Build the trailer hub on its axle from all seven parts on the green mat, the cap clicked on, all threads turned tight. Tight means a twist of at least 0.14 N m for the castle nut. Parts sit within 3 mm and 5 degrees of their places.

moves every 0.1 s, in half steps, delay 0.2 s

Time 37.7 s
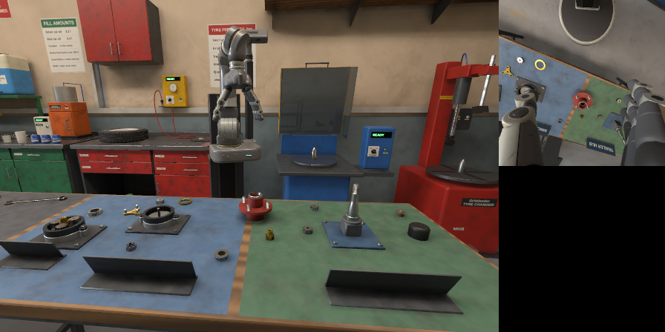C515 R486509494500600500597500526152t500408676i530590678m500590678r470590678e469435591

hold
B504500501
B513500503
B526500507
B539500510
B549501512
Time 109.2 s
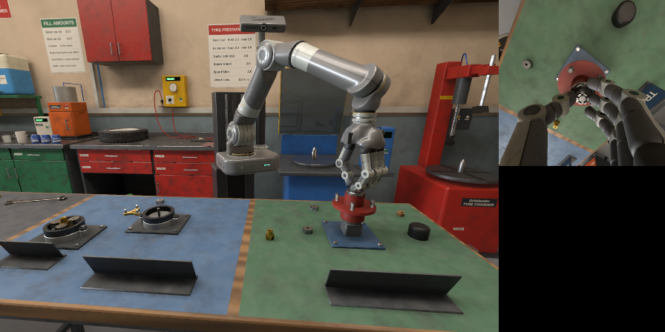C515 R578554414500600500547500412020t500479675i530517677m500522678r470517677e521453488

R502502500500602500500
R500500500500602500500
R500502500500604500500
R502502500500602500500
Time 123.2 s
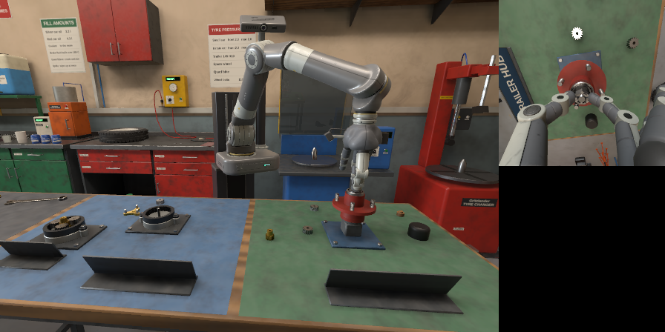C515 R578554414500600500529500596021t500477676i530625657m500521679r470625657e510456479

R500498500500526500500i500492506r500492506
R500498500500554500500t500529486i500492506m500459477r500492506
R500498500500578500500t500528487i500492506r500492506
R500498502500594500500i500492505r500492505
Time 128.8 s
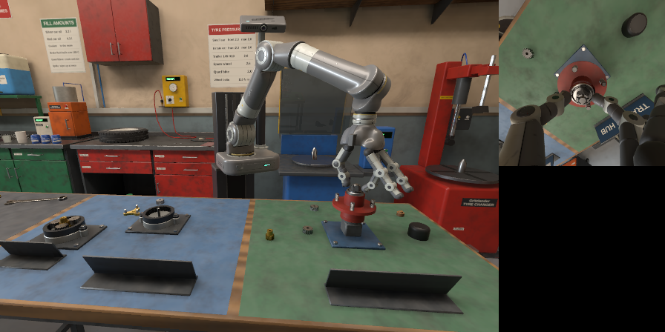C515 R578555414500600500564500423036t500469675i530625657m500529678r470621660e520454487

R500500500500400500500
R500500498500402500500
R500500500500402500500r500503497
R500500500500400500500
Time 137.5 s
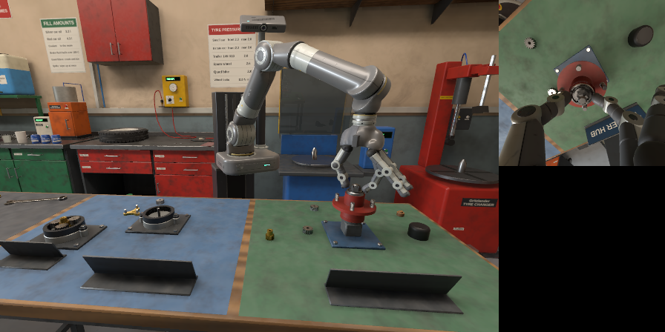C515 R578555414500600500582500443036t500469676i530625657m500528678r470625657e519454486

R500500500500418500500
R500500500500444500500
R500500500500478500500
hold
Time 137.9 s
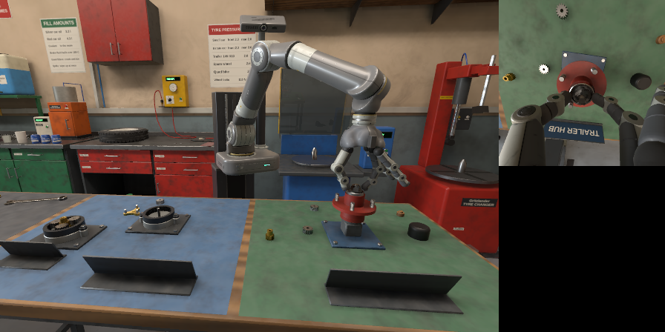C515 R578555414500600500600500500036t500469676i530625657m500528678r470625657e515454484

R500500500
Rt500501500
Rt500510500m500491500
Rt500513500m500488500
Rm500489500
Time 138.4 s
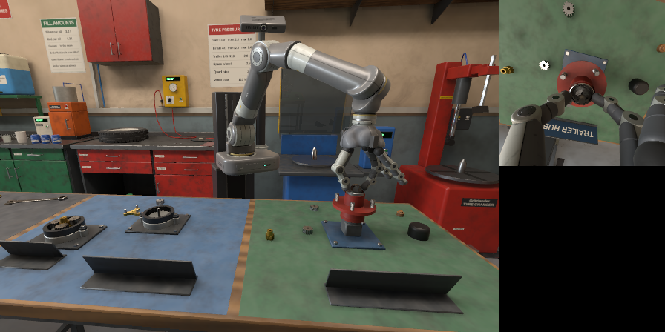C515 R578555414500600500600500510035t500470676i530625657m500528678r470625657e515455483

Rt500502498i500499501m500494497r500498502
Ri500497502r500496504
Ri500497503r500495504
Rt500507498i500497502m500491498r500497502
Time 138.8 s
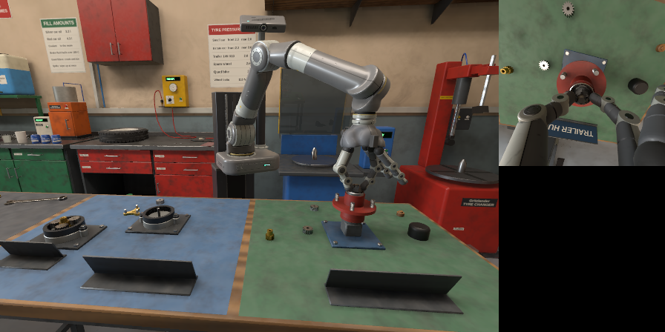C515 R578555414500600500600500510023t500476676i530624657m500522678r470624658e515454483

Ri500495504m500491498r500498501
R500498500500516500500t500508499m500490498r500496503
R500500500500544500500t500508498i500495504m500488497r500495504
R500500500500570500500t500509497i500496503m500487496
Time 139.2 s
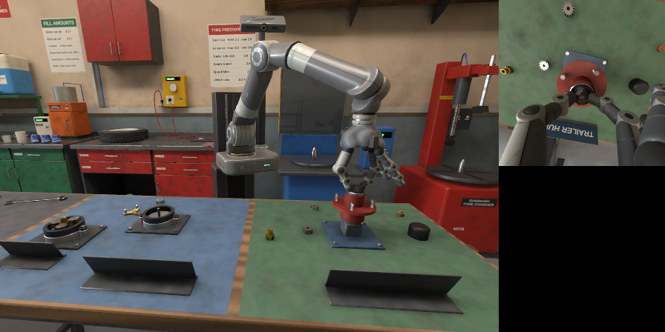C515 R578555414500600500600500510020t500477675i530620661m500520677r470619661e515455483

R500500500500590500500i500496503m500486495r500497503
R500500500500600500500t500510497i500497502m500485495r500497502
R500500502500602500500t500511496i500497502m500483494
R498500502500602500500m500482493r500499500
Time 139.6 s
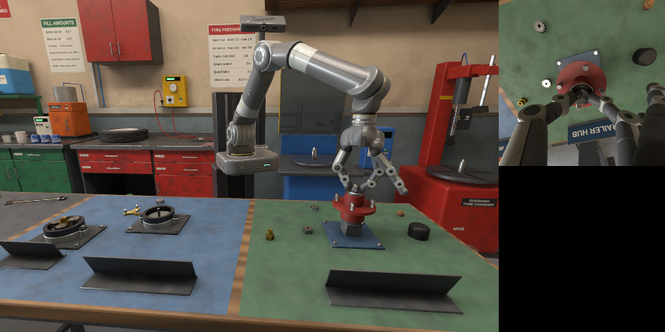C515 R578555414500600500588500452019t500478676i530614665m500520678r470615665e517454485

R498500500500602500500t500512496i500498501m500481493r500499501
R500500502500604500500i500498501m500480492r500498501
R500500502500604500500t500513495i500498501m500479491r500497502
R500500502500602500500t500514495i500498501m500477491r500497502
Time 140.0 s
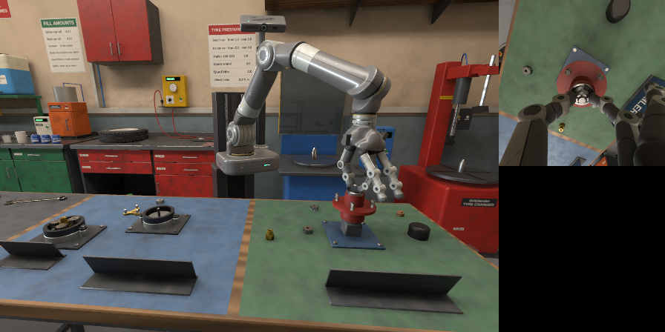C515 R579555414500600500528500404019t500479675i530611667m500520678r470612667e521454488

R498500502500602500500i500498501m500476490
R498500502500602500500
R498500502500602500500t500515494i500498502m500474489r500498501
R500500502500604500500t500516494m500473488r500497501
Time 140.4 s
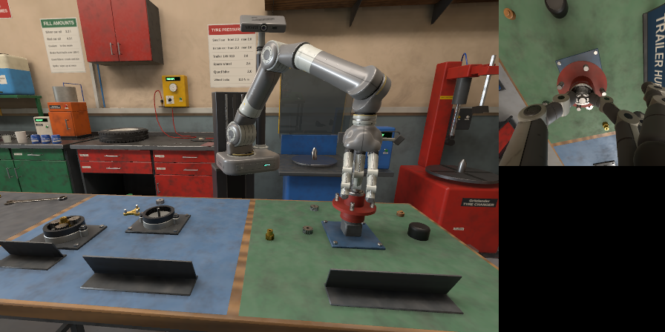C515 R579555414500600500451500413018t500479675i530609668m500520678r470609669e525454491

R500500502500604500500
R498500502500602500500t500518493i500497501m500471487r500498501
R498500502500602500500i500497501m500470486
R500500502502602500500t500519492i500498501m500469485r500498502
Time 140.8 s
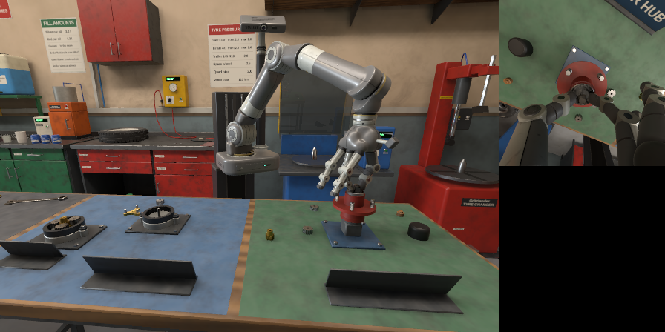C515 R579555414500600500404500474018t500479675i530607670m500520678r470606670e529454494

R500500502502594500500
R500500504500580502500t500521491i500498501m500467484r500497502
R500500504500550502500
R500500502500520500500t500522490i500497502m500465482r500497501
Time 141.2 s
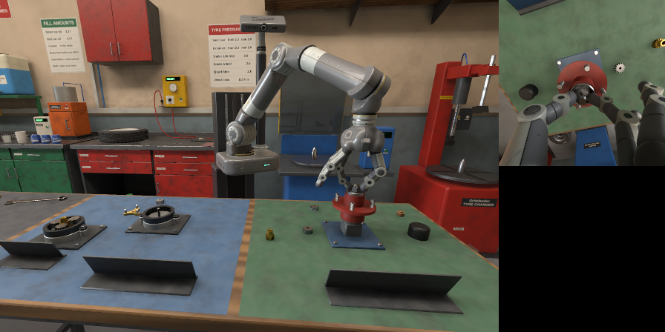C515 R578555414500600500411500545018t500479676i530605671m500520678r470605672e534456496

hold
Rt500524489i500498502m500463481r500498501
Rt500521491i500498501m500467484
Rt500509497i500499500m500486495
Rt500499500i500501499m500501500r500501500
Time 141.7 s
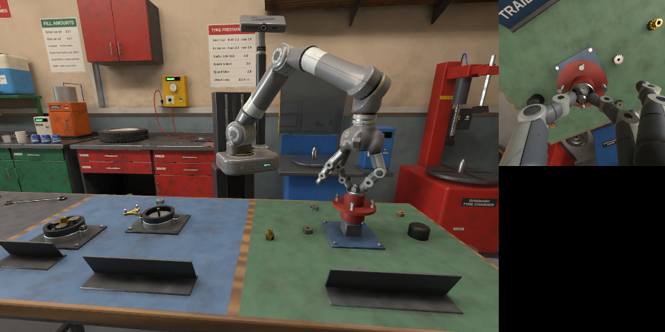C515 R579555414500600500418500558018t500479675i530602673m500520678r470601673e535456498

R500498502t500498500m500502500
R500496502t500497500m500503500
R500486500t500497500m500503500
R500472498t500490500i500510494m500510500r500509494
R514452499t500482500i500515491m500517500r500514491
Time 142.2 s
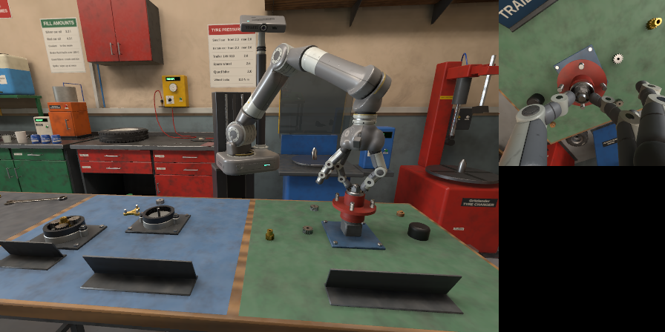C515 R579555414500600500419500558024t500476676i530602673m500523678r470602673e535456498

R534436499t500479500i500515490m500520500r500516489
R564442497500492500500i500513490r500514490
R592460496500484500500i500509493r500509493
R608486495500468500500i500506495r500505495
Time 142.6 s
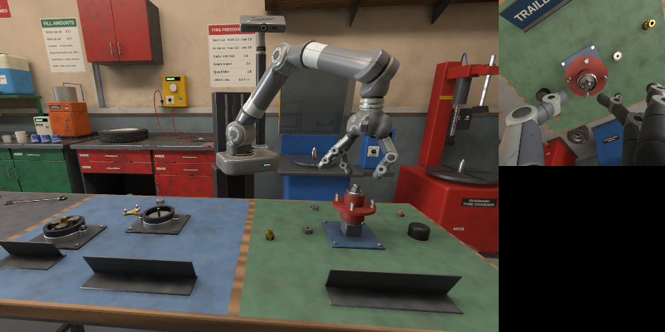C515 R584543414500600500418500558060t500458676i530617664m500541678r470616664e535455499

R614506496500452500500r500502498
R608528495500440500500r500504496
R602546495500432500500r500505496
R590566496500426498500
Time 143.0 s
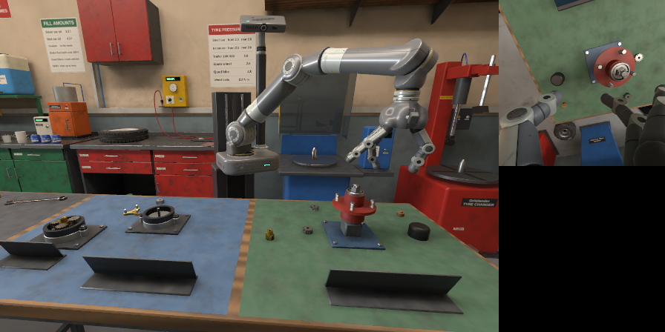C515 R607540413499600500405499532070t500453676i530624658m500546678r470621661e545466492

R578582495500424498500
R558594497500428498500r500501499
R542600496502436498500
R526590498500448496500
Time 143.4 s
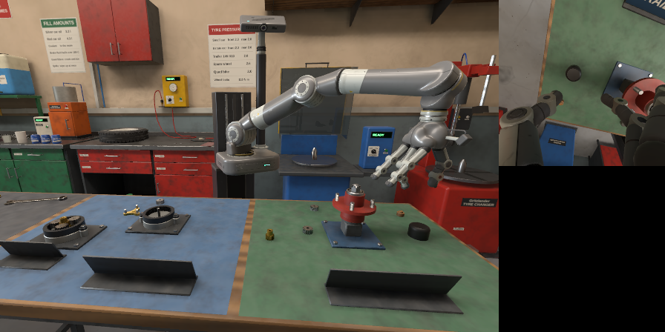C515 R624553413499600500401499484070t500452676i530624657m500546678r470625657e556486483

R514578499500462496500
R506556501500478498500
R502540500
R502522498
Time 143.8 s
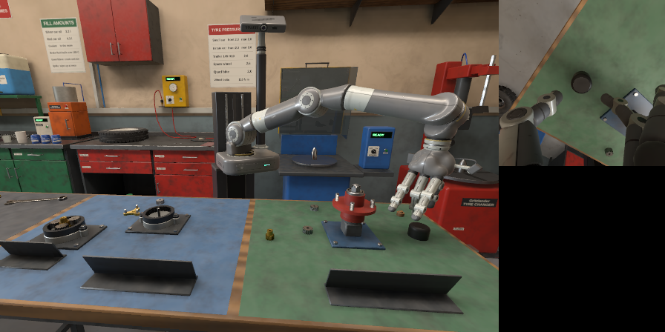C515 R631572412500600501416500446070t500452676i530624657m500546678r470625657e559496479

hold
hold
hold
R498520502
R498540502
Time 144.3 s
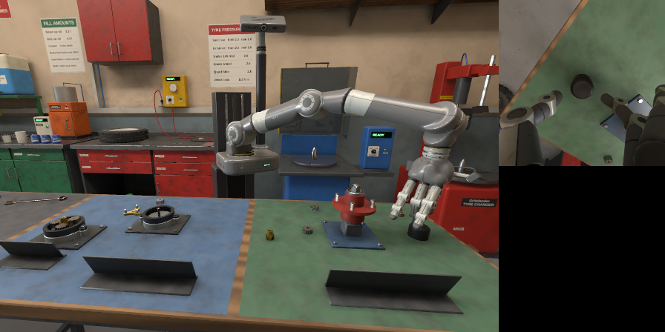C515 R631578412500600500417500444070t500452676i530624657m500546678r470625657e560498479

R500550500
R500548500
R500536500
R500524500
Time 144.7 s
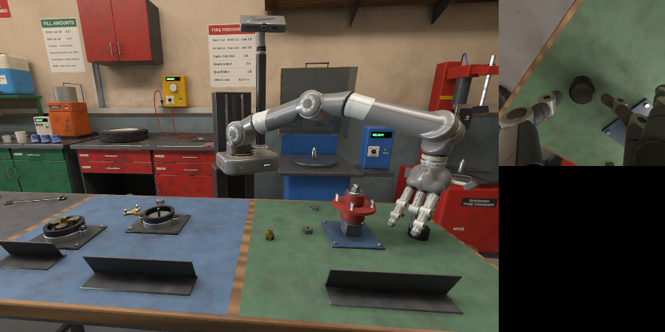C515 R631585412500600500417500444070t500452676i530624657m500546678r470625657e560500479

R500512500
R500504500
hold
hold
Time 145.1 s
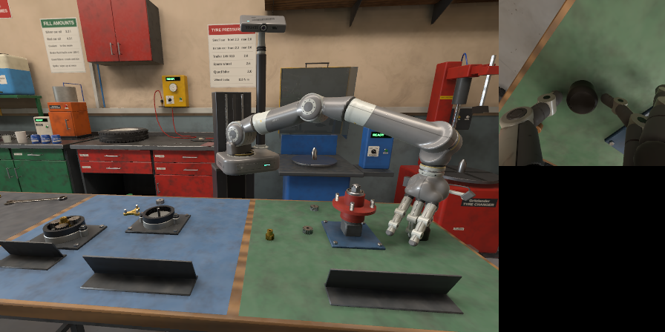C515 R631591412500600500417500444070t500452676i530624657m500546678r470625657e561502478

Rt500508500m500492500
Rt500512500m500488500
Rt500512500m500488500
Rt500503499m500496499r500499501
Rt500506499i500495504m500491498r500496504
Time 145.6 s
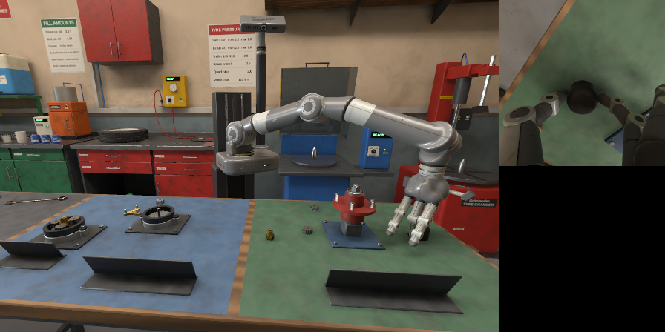C515 R631591412500600500417500444059t500458676i530624657m500540678r470625657e561502478

Rt500509498i500493506m500485496r500493506
R498494500i500492506r500491507
R498484500t500511498i500492506m500485497r500490508
R500466500i500492506r500494505
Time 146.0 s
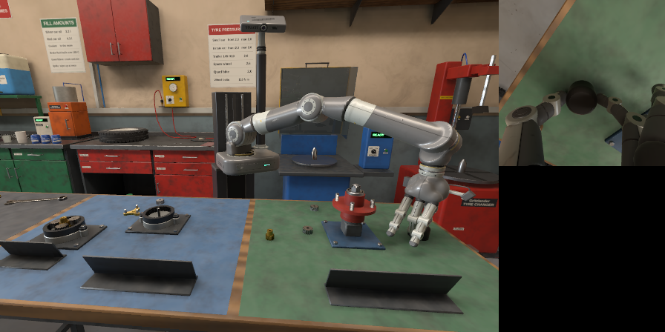C515 R631591412500600500417500444050t500462676i530620660m500535678r470621660e561502478

R500448500i500492505r500497502
R496424500i500492505r500498501
R490398501i500492505r500498501
R482384500i500492505r500496502
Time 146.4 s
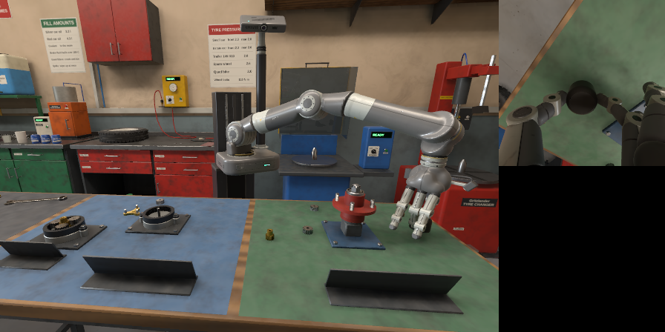C515 R631582412500600500417500444050t500463676i530609669m500535678r470609669e560499479

R472380500i500492505r500495503
R454384502i500493503r500495503
R436390503i500496502r500495503
R418406503e442412521
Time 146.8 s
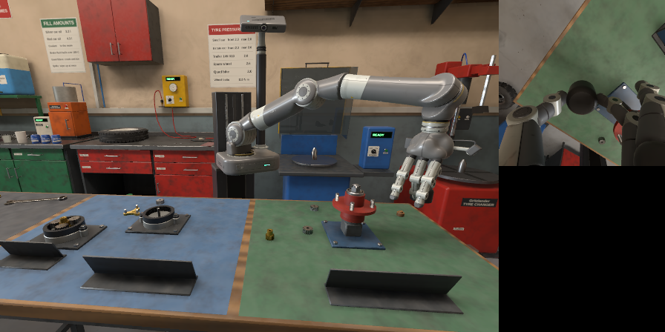C515 R626557412501600500417500444050t500463676i530600674m500535678r470605672e556489481

R398430503i500497501r500498501
R384460504
R378488504
R386512504
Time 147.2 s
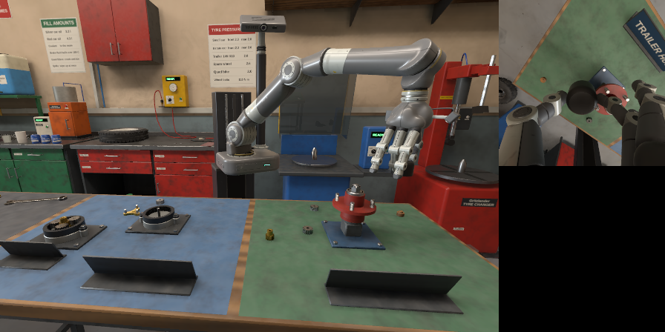C515 R610540413501600500417500444050t500463676i530596676m500535678r470601674e543469487

R402526502r500499500
R428528502
R452522502r500498501
R472514502r500497501
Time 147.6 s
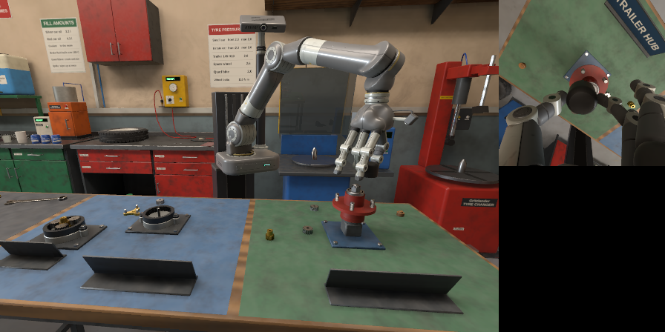C515 R585541414501600500417501444050t500463676i530594676m500535678r470600674e529454493

hold
hold
R502500500r500498501
hold
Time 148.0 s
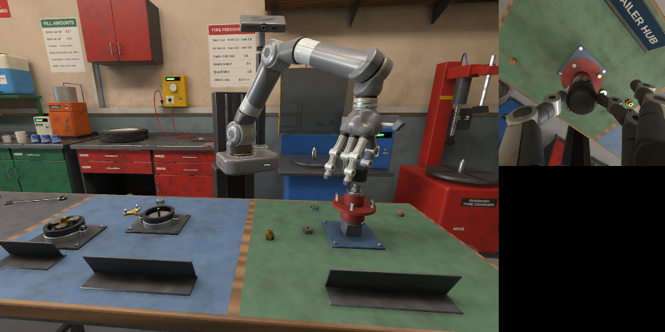C515 R578544414500600500417500444050t500463676i530594676m500535678r470596676e526452495

R500504500
R500512500
R500520500
R500528500
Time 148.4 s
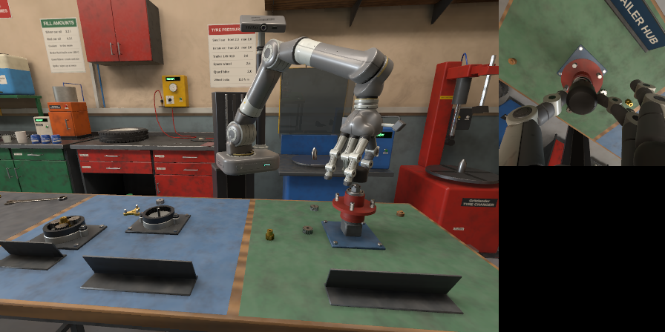C515 R578545414500600500417500444050t500463676i530594676m500535678r470595676e526452495

R498532502498500498500
R498532500
R500528500
R500524500
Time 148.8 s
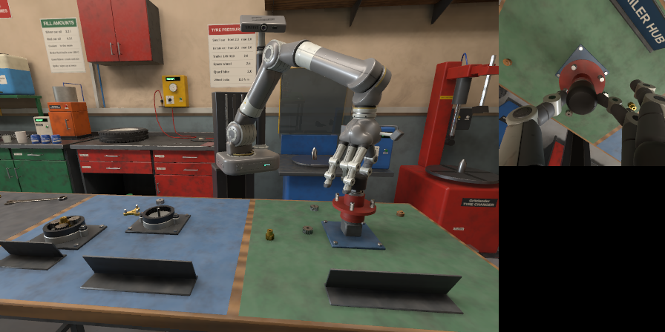C515 R578550414500600500417500444050t500463676i530594676m500535678r470595677e527453494

R500514500
hold
hold
Rt500507498m500488497
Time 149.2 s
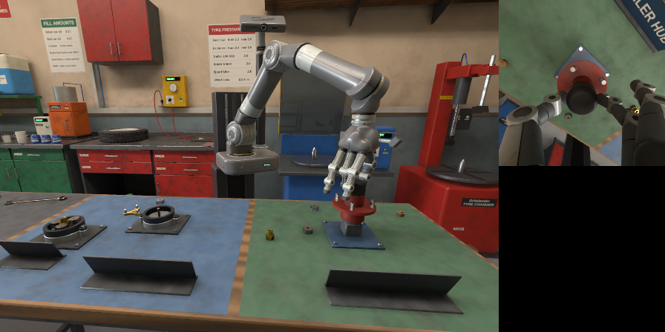C515 R578555414501600499417500444050t500463676i530594676m500535678r470595677e527454493

Rt500502499m500496499
R500500500t500499500m500501500
R500496500t500498500m500502500
R498482500t500497500m500503500
R498468498t500496500m500504500
R498460498502500502500t500495500i500515493m500505500r500515492
R500464498i500520489m500503500r500519489
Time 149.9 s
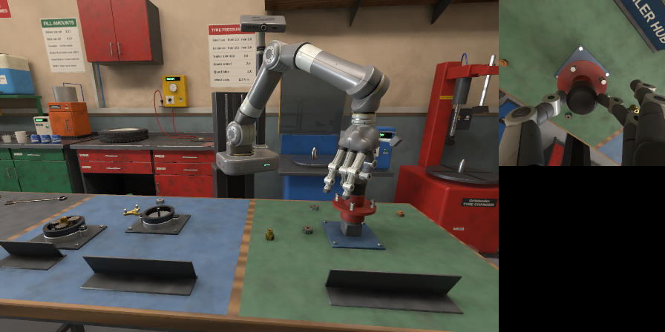C515 R578554414501600499417500444054t500461676i530594676m500538678r470595677e527453494

R500480500i500523485r500519489
Ri500514490r500516489
Ri500511491r500511491
Ri500507495
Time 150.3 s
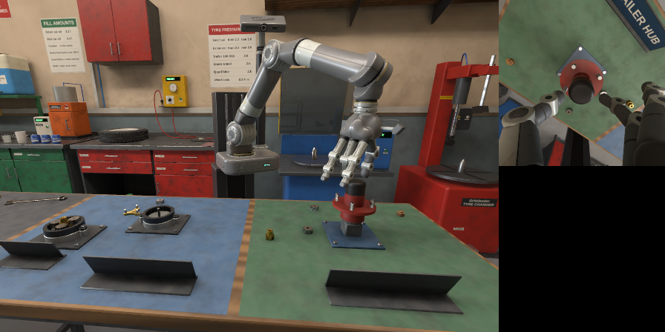C515 R578547414500600500417500444062t500456676i530609669m500542678r470609669e526453494

Rt500504500i500505496m500496500r500505495
Rt500512500m500488500
hold
Rt500512500m500488500
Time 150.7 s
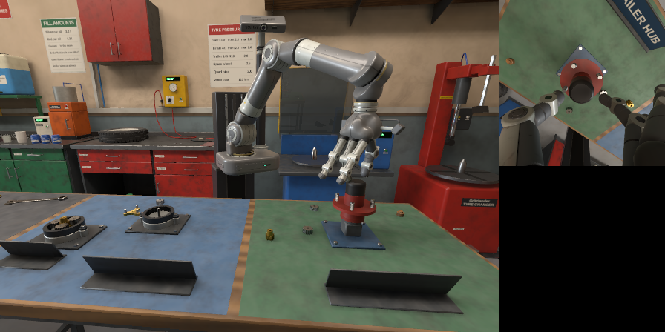C515 R578547414500600500417500444063t500456676i530623658m500542678r470619662e526453494

Rt500512500m500488500
Rt500512500m500488500
Rt500512500m500488500
Rt500502500m500499500
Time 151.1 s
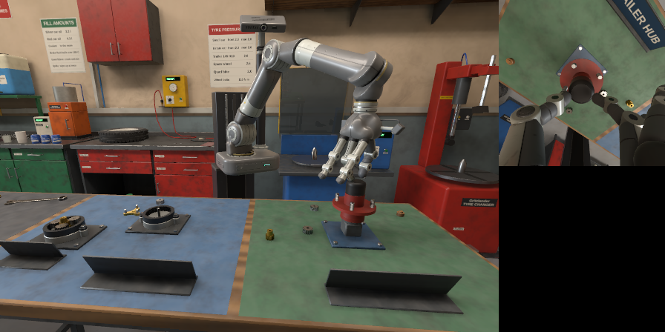C515 R578547414500600500417500444034t500470676i530625657m500527678r470620662e526453494

Rt500511496i500498502m500484494r500503497
Rt500503500i500499500m500497500r500505495
Rt500504500m500498501
Rt500501502i500501499m500503503
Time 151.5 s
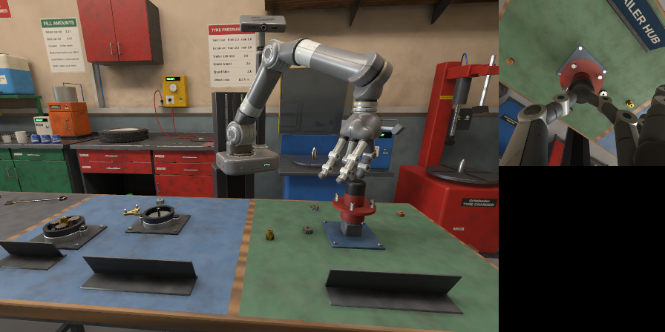C515 R578547414500600500417500444014t500479675i530625657m500516677r470619662e526453494

Rt500510496i500502498m500485493r500504496
Rt500523489i500499500m500465480r500501499
R500502500t500500501i500505496m500503502r500506495
R500508500t500496502i500503497
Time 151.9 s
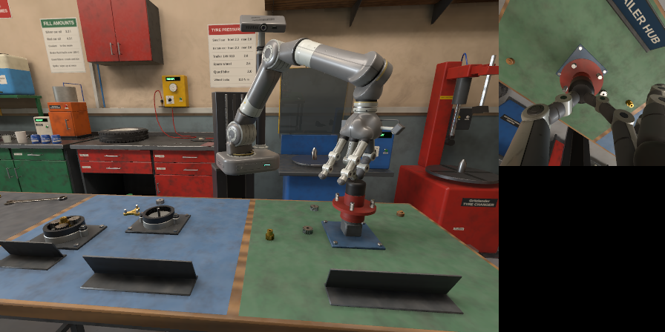C515 R578547414500600500417500444003t500485675i530620661m500511677r470619662e526453494

R500516500t500496502i500507494m500508504r500508493
R500520500r500503497
R498530498m500504501
R498538498t500497502i500503497
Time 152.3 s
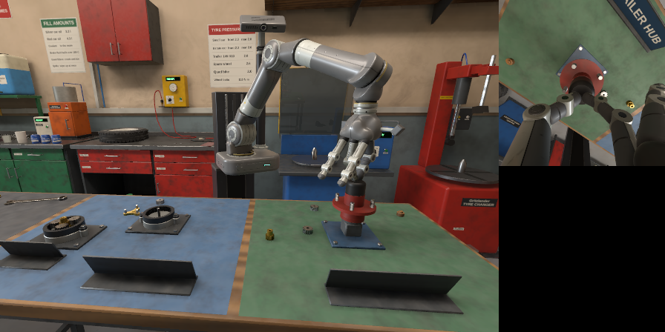C515 R578547414500600500417500444001t500486675i530619662m500510677r470623659e526453494

R498542498m500505502
R498544498t500496502m500502501
Rt500502500i500499500m500492498r500496503
Rt500508497i500497502m500483493r500493506
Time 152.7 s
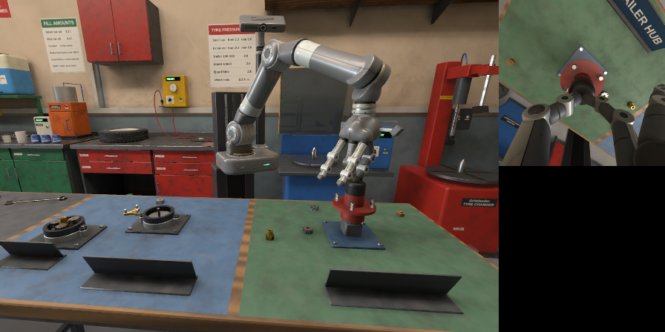C515 R578548414502600500418501443001t500487674i530622659m500511676r470624657e526453494

Rt500516493i500495504m500472486r500492506
Rt500517493i500495504m500472484r500492506
Ri500496503m500473485r500492506
R494536495t500515494r500493505
